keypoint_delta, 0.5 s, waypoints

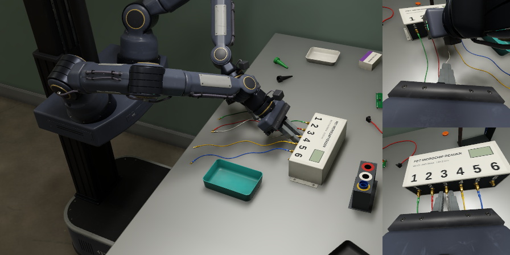R 210 1145 1313, 69 65 -31, -47 8 -88, 12. L 97 1137 1421, 43 58 -69, -85 -1 -53, 0. Camera 1179, -6 63 77, 100 10 0

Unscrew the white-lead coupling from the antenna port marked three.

R499507497501499497505498505 L500499501
